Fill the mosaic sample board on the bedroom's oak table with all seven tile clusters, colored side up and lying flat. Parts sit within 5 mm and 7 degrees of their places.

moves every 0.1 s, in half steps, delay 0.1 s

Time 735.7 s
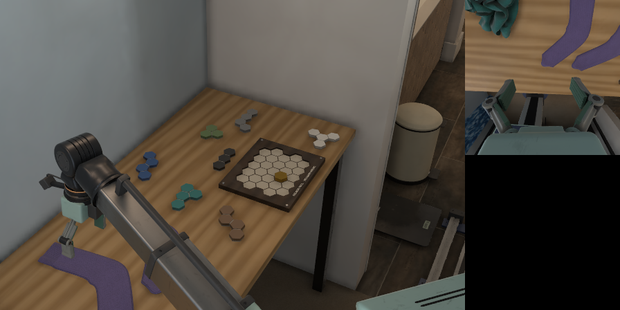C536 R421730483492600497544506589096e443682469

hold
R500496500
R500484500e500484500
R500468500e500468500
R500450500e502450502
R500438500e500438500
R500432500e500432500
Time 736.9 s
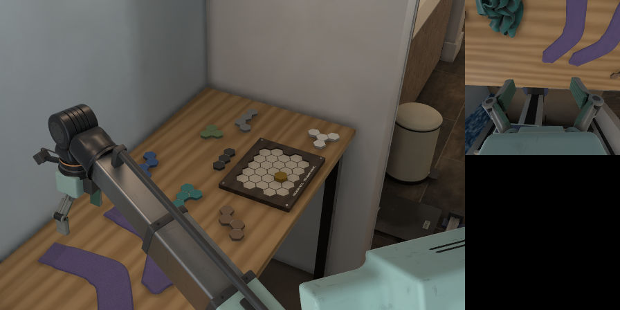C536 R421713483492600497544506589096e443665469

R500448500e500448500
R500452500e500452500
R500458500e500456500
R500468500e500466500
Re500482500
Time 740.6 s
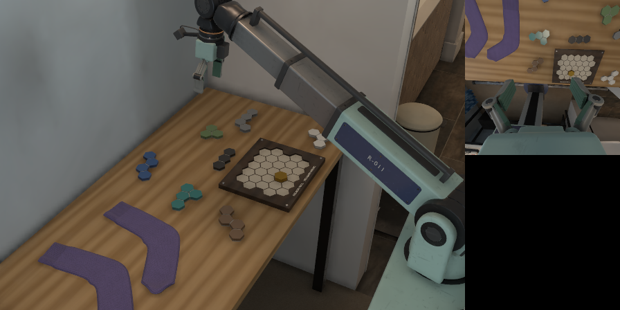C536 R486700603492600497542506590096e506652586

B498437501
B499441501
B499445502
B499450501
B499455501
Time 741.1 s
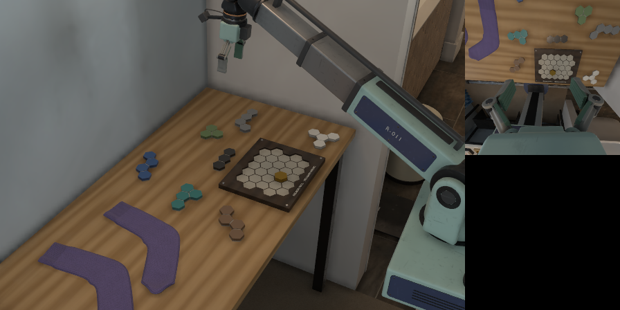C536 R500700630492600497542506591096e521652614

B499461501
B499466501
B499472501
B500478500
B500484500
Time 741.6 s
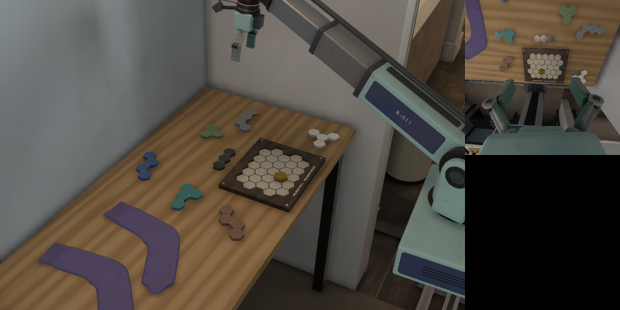C536 R509700646492600497542506591096e530652630

B499491500
hold
hold
hold
hold
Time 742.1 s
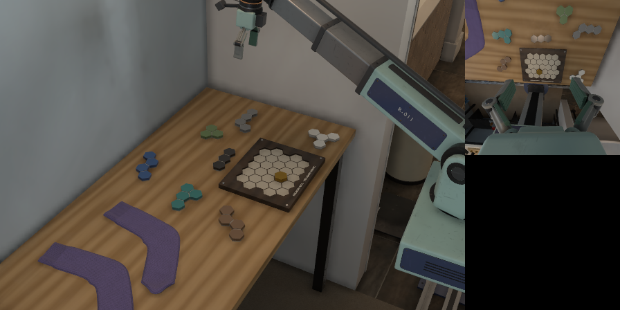C536 R510700648492600497542506591096e532652634

R495510509503500507500
R483522520506500513500
R470542538513498522500
R459560555518498531500
R449578567523498538500
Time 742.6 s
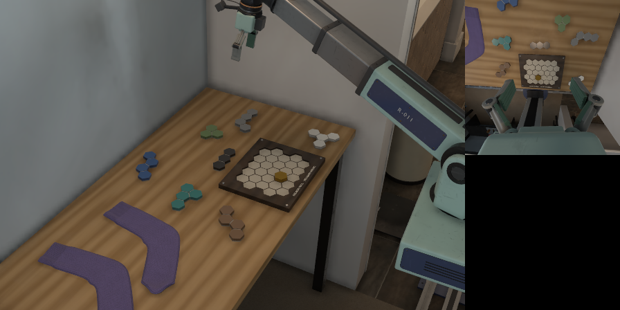C536 R508704652485599501541505591096e533654635

R442590576524500540500
R439598580524502540500
R439602580525504538500
R442608578523504536500
R446612573522504532500
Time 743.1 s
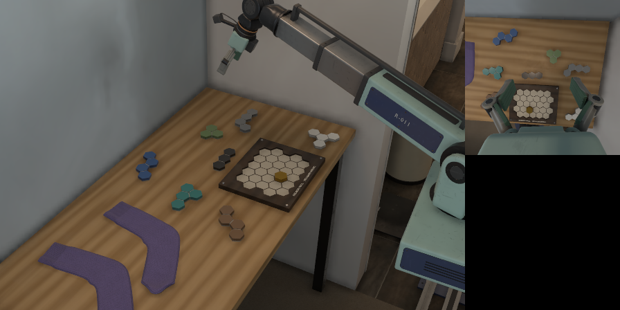C536 R496722667460590516541502591096e536674640

R449618567518504527500
R454624562515506522500
R461628555511506518500
R466632548508506515500
R472636538506504511500
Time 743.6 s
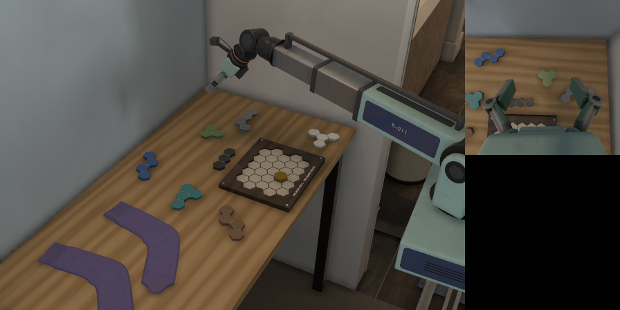C536 R486747680446580527544499590096e535699646

R477640531503504507500
R485638522
R490632515498504500500
R495612509496502497500
R497586504497502495500
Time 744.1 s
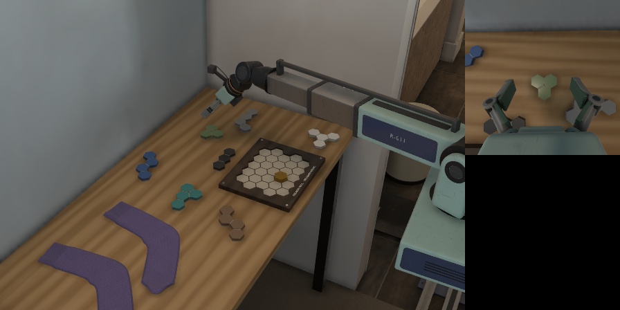C536 R483774686444577530546499589096e532725651

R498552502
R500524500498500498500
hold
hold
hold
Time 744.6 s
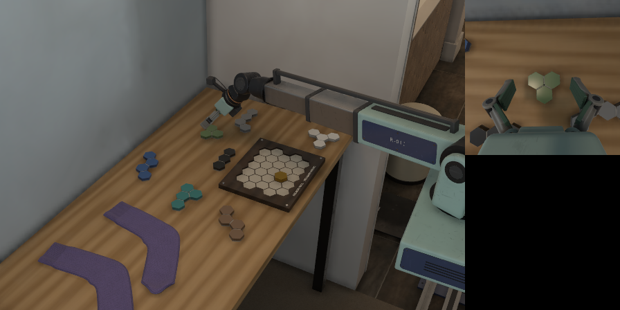C536 R482783686445579529546500589096e530734652

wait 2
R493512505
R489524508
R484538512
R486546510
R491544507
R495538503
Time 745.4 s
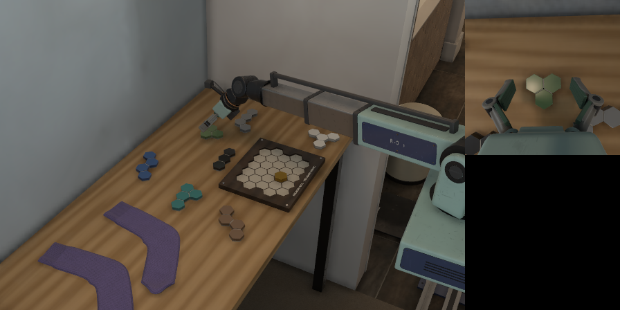C536 R480788687445579529546500589096e528738653

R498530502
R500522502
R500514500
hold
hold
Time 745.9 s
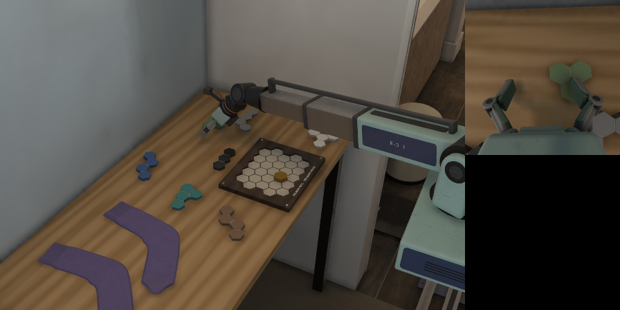C536 R480794688445579529546500589096e528744654

R500500500
hold
hold
R500482500
R501462504
R501440522
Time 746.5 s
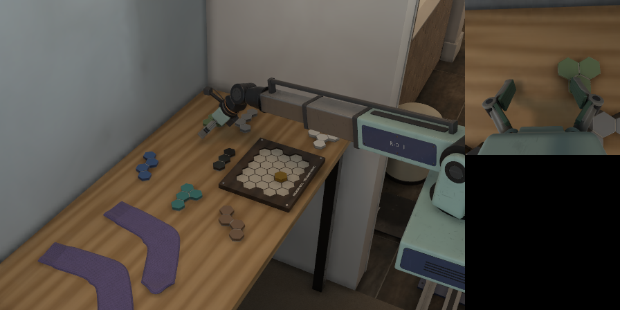C536 R480793688445579529546500589096e528744654

R503430547500498500500
R503452575
R505482590500496502500
R504520578
R504542555
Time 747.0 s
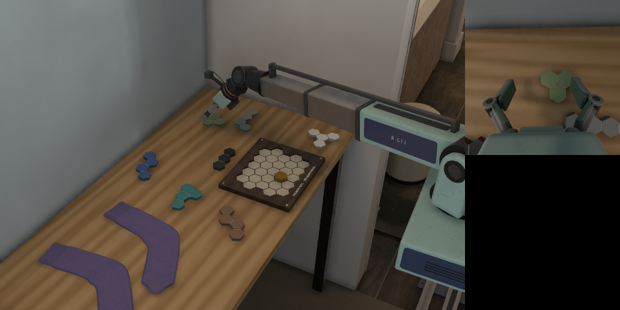C536 R480784699445579528545500589096e528735663

R502548529
R502544512
R501536504
R500528500
R500518500
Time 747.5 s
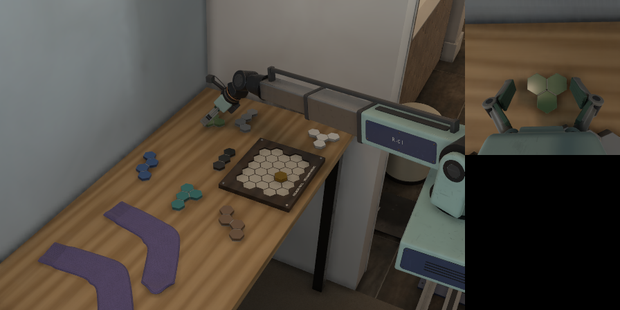C536 R481792705444578527544500590096e528742670

hold
hold
hold
R500482500
R500464502
R501446506500502500500
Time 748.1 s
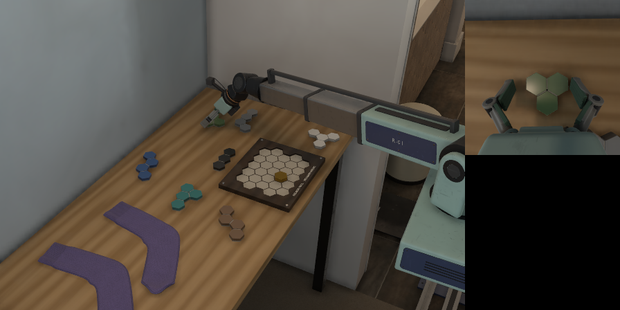C536 R481793705444578527545500590096e528744670

R502444512500506500500
R502476514
R500514510
R499542506
R500544502
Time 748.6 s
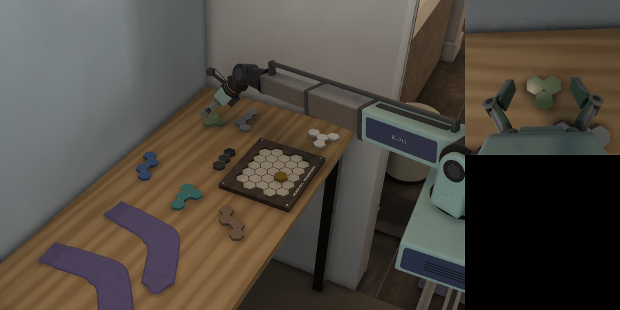C536 R481786707445578529547500588096e528738671

R500534500
R500526500
R500518500
hold
hold
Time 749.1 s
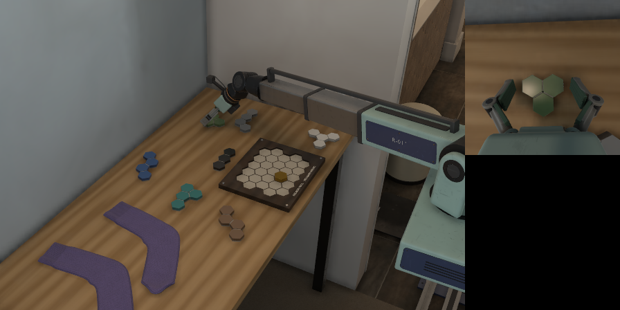C536 R481793707445578529547500588096e528744672

hold
R500500500500500500470
hold
hold
hold
hold
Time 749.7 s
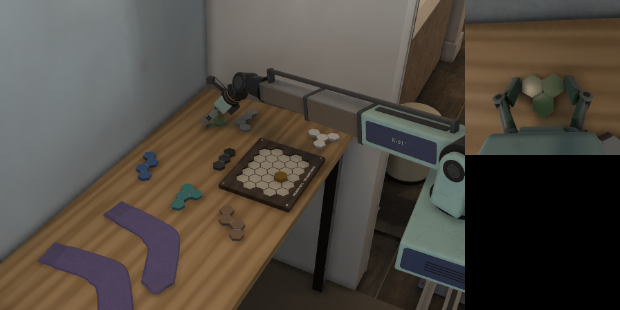C536 R481794707445578529547500588078e528744672

hold
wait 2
R500482500
R503462496
R519436481500492500500
R539424457500484500500
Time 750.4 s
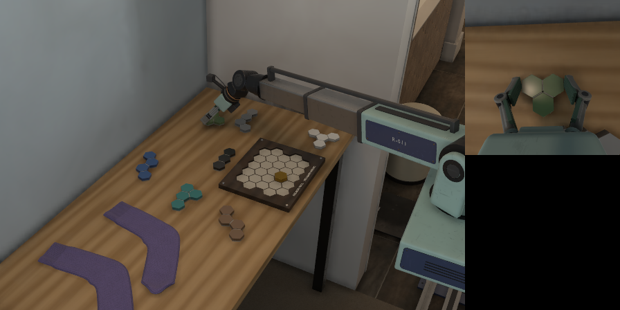C536 R481791707445578529547500588077e528742672

R563432433500472500500
R580448413500466500500
R592468403500460500500
R597480397500458500500
R599488396500456500500
